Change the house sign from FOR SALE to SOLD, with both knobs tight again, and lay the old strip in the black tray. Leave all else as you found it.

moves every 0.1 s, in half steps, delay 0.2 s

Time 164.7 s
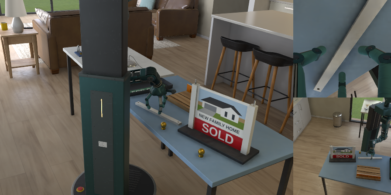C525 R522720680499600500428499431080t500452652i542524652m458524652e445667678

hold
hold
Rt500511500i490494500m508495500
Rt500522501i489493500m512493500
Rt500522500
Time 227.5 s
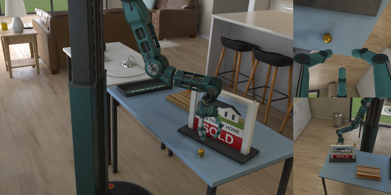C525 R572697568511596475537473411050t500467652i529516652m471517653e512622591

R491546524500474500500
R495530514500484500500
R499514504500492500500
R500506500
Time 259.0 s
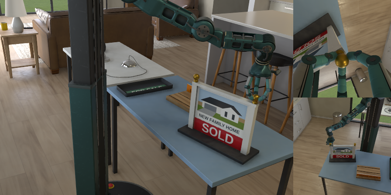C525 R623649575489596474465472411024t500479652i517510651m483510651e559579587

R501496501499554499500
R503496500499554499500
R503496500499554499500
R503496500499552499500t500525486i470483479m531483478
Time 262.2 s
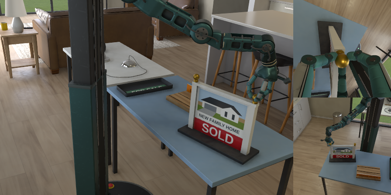C525 R623649575473596492409472470024t500480651i518510651m483510651e558581587

R501492501499506499500i466481475m535482473
Ri466482475m535482473
Ri466482475m535482473
Rt500522488i473485483m528486481
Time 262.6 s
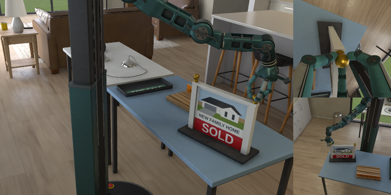C525 R623649575473596492409471471024t500480651i518510651m483510651e559580587

Rt500508497i490495496m510495495
Rt500499500i500500501m499500500
Rt500499500i501500500
Rt500498499i500500499m499501499
R499498499t500498499i500500498m499501499
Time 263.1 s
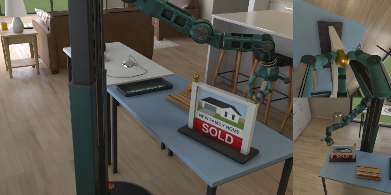C525 R624649575473596492408472472029t500477652i520512653m481511652e559580587

Rt500495500i504502499m494503500
Rt500487501i510506500m488507501
Rt500483501i516509500m485509501
Rt500481501i517510501m483510501
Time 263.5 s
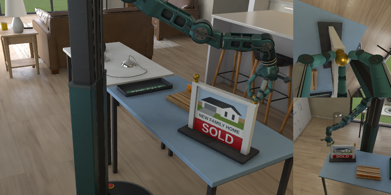C525 R623648575473596492408472473039t500471652i524514652m476514652e558581588

R500500500t500482500i517510500m483510500
hold
Ri507504500
hold
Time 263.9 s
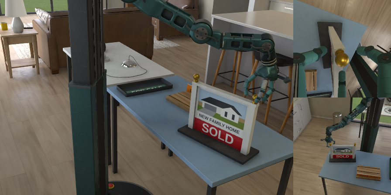C525 R623648575473596492408472473083t500449652i543525652m457525652e558581588

hold
hold
R500496500
R500480500
R497460500
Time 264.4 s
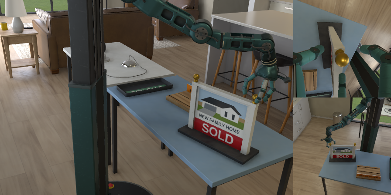C525 R624648575473596492408472473089t500447652i546526652m455526652e558581588

R493436502
R483420506
R457432514501500501500
R426456521
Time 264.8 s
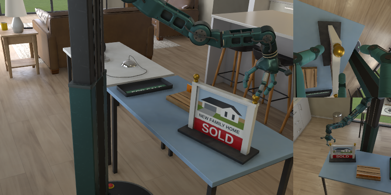C525 R622636575474596492408472473089t500447652i546526652m455526652e557584588

R403484524502500504500
R395504521
R394520516500502506500
R401526511
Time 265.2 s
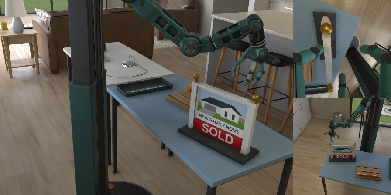C525 R604631580473596492408472473089t500447652i546526652m455526652e545600591

R424524505499500501500
R449518501
R475510501500500500500
R493504502500500500500
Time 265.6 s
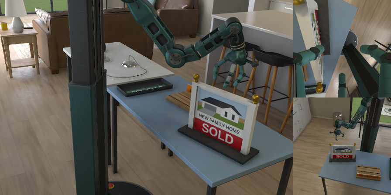C525 R587635582473596492408472473089t500447652i546526652m455526652e533611592

hold
hold
hold
hold
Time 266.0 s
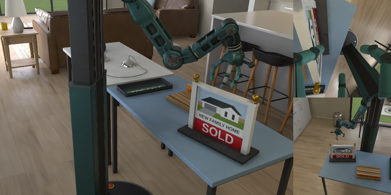C525 R587636582473596492408472473089t500447652i546526652m455526652e532612593

hold
hold
hold
hold
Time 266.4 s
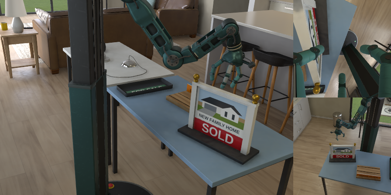C525 R587636582473596492408472473089t500447652i546526652m455526652e532612593

hold
hold
hold
hold
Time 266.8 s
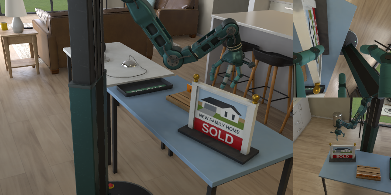C525 R587636582473596492408472473089t500447652i546526652m455526652e532612593

done
